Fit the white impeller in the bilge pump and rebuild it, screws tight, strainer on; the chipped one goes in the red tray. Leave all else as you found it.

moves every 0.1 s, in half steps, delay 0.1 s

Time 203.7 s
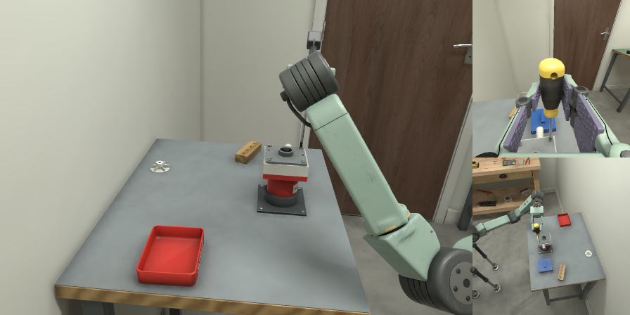C525 R543549450515522596599500485032e586604360

R502508502496450498500
R502508500496450498500
R502508500496450498500
R502508500496450498500e529484450
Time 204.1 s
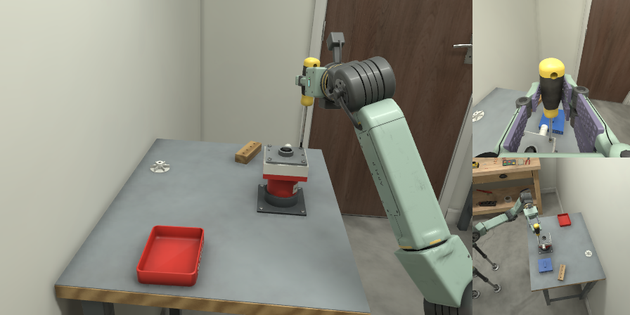C525 R543549450479522595598500522032e593606347

R502508502496450496500e523470460
R502508502496450496500e518454466
R502508502496450496500e512442476
R502508502496448496500e504436490
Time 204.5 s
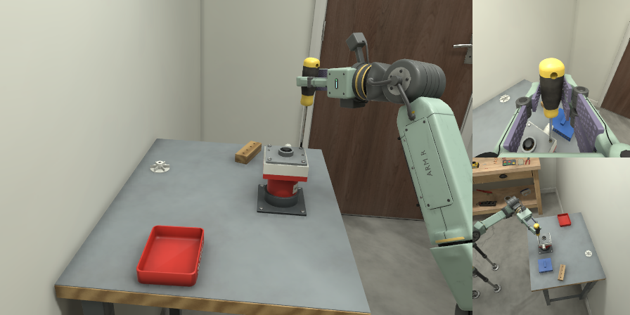C525 R544549451450521584586500551032e596601341

R502508502496448496500
R502508502498448496500
R502508504498448494500
R502508504498450494500
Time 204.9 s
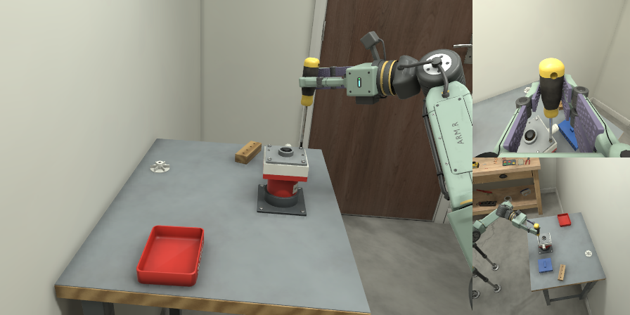C525 R545549451423521560561500579032e596589341

R502508504498448494500
R500508504500448494500
R500508504500448494500
R500508504500450496500
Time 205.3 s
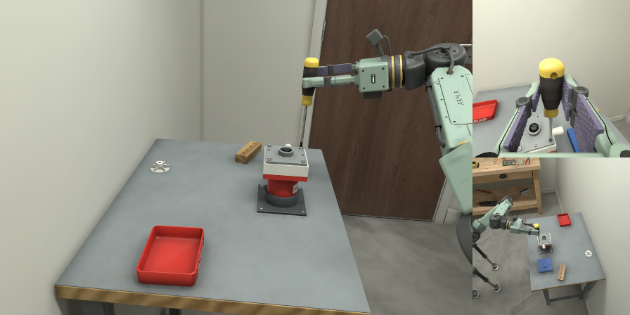C525 R545549452406521527528500596032e592570353

R502508504500448496500
R500508504500448496500
R500508504500450494500e519412586
R498508504502454496500e545390571
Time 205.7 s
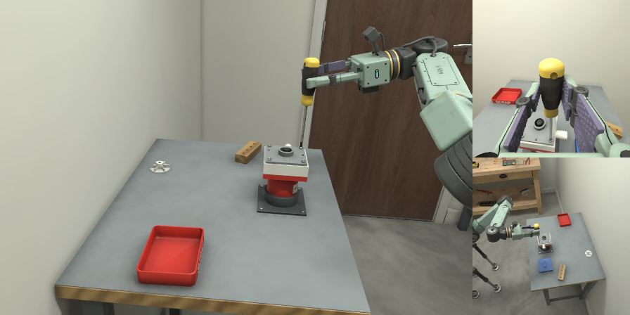C525 R545549453403521487486500599032e591550376

R498508500502470496500e537424545
Re514474516
hold
hold
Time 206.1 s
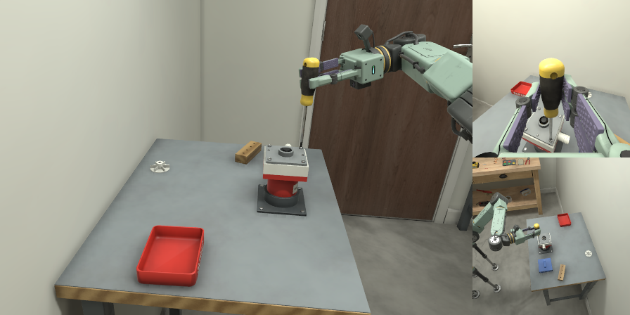C525 R544549453407522470469500595032e596540381

R502490500500504496500
R502476500500510496500
R502470496502520498500
R500478492502530500500e505518434
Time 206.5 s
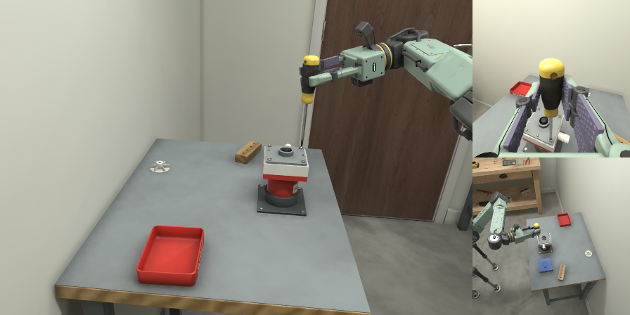C525 R545546453406524475474500597032e597540377

R498490486500544500500e491558408
R498496480500554500500e488592390
R496498474500562500500e500608376
R496496474500566502500e520610374
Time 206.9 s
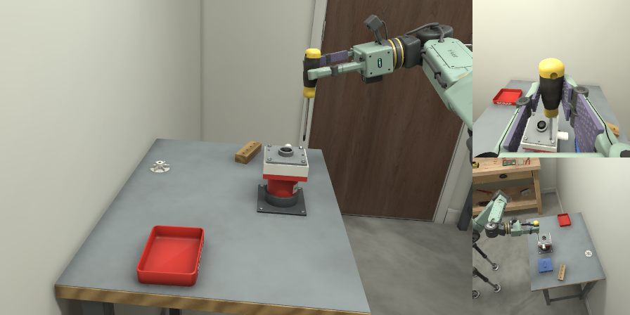C525 R545544450403524502502500600032e596551361

R496496474500568502500e536608383
R496498476500570500500e537612403
R494498476500570500500e529614430
R494500476502570500500e517610460
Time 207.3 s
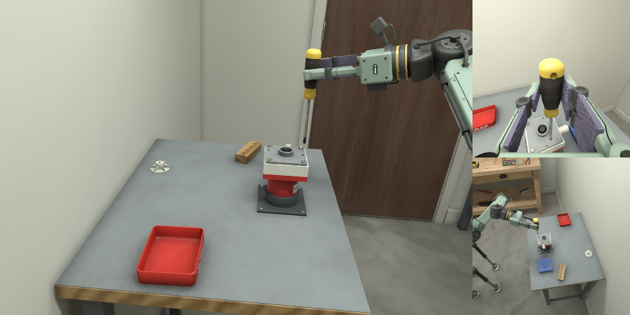C525 R544543445416524548549500587032e602573337

R494500476502570500500e500600488
R492500476502570500500e480586520
R492502478500570498500
R492504480500572498500
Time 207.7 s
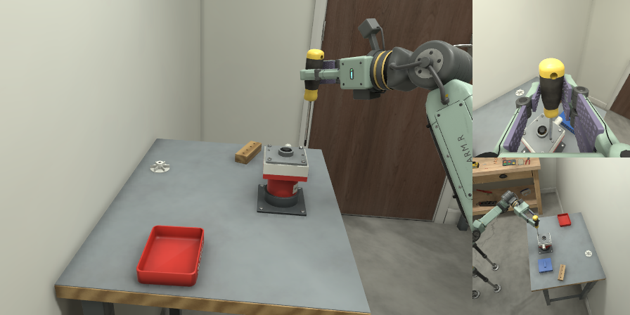C525 R543542439449524583585500552032e602594334

R494502482500570500500
R496502484500568500500
R496504486500560500500
R498504490500552500500
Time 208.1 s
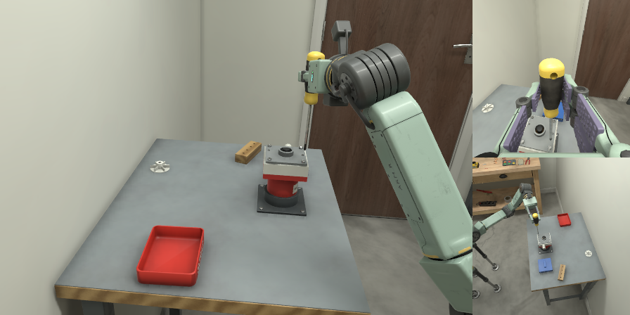C525 R541543434502523597600499498032e591598349

R500502494498538500500
R500502498498526500500
R500502500498514500500
hold
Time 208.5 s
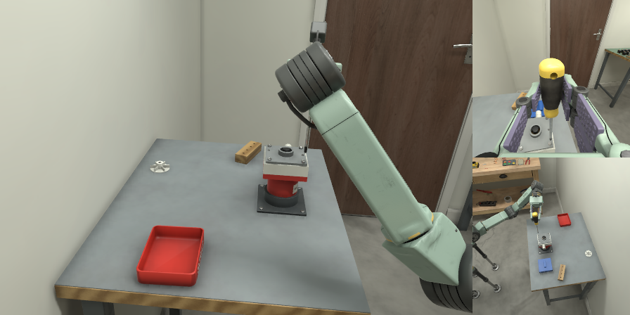C525 R541543432525523594597500475032e587593356

hold
hold
hold
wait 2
R500506502502496502500
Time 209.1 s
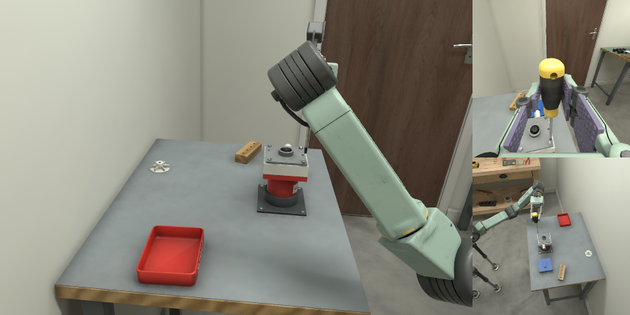C525 R541543432527523593596499472032e586593357

R500512504
R498516502
R498516500
R500516500500498500500
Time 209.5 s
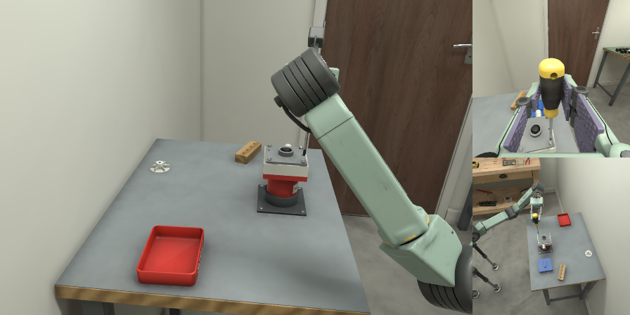C525 R541546433525523594597500474032e587595356

R500514500
R500512500
R500512500
R500508500500492500500
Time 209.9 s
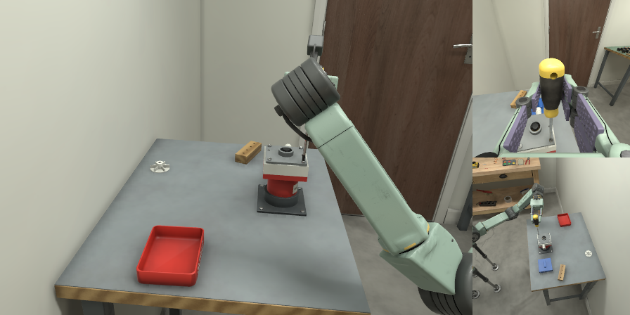C525 R541549432524522594597500475032e588598355

R500508502500480500500
R502508502500466500500
R502508502500458500500
R500508502498454498500
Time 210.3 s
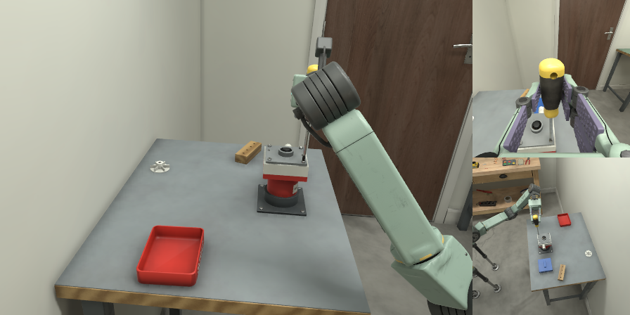C525 R541549432507522597600501493032e593604347

R500508502498452498500e539522451
R502508502498452498500e539512453
R502508502498450498500e541498451
R502508502496452498500
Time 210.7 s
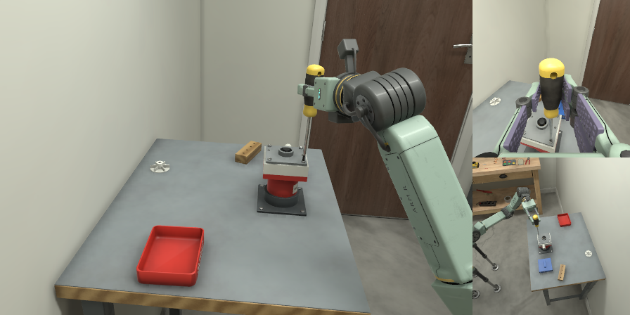C525 R542549433472521594596501528032e601607336

R502508502496452498500
R500508502496452496500
R500508502496452496500
R502510502496452496500
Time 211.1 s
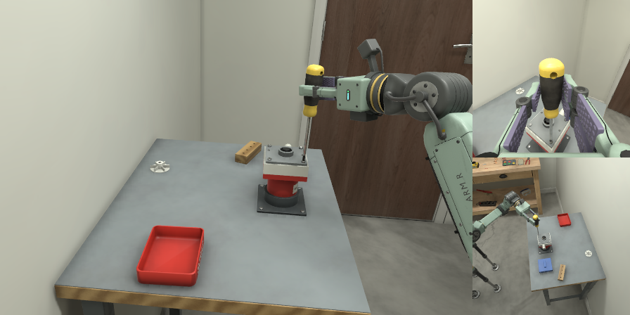C525 R542549433445520581583501556032e607602330

R502510502496452496500
R502510502498452496500e492434510
R500510502498450494500
R500508504498450494500
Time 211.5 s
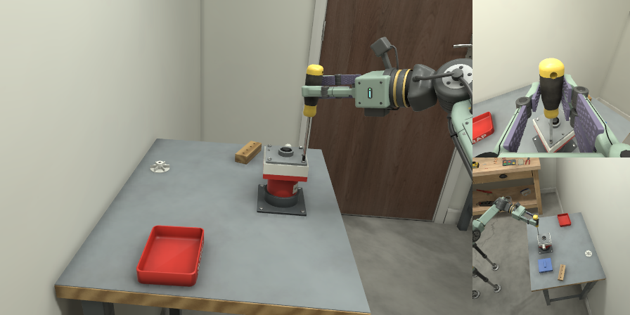C525 R543549433418520553555501584032e608586329

R500508504498452494500
R500508504500450494500
R500508502500450494500
R502508504500450496500
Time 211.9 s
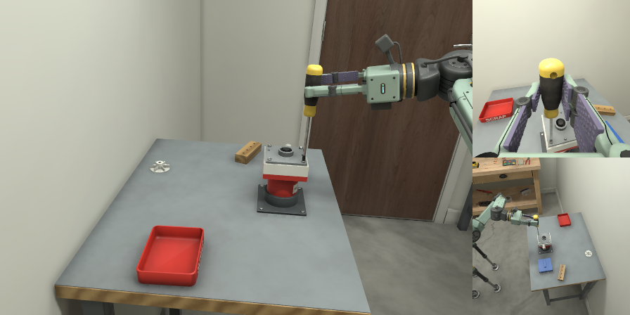C525 R543549434404521521522501598032e602567339

R502508504500452496500
R500508504500452494500
R500508502502452494500
R500508504502450496500e487436594
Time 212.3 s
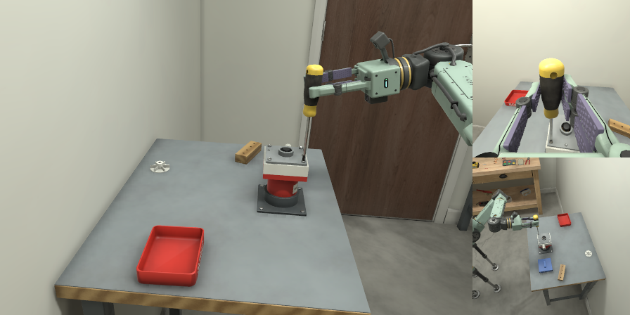C525 R543549435402520491491501600032e599555352

R500508504502456496500e513420582
R500508502502470496500e519438552
Re510478518
hold
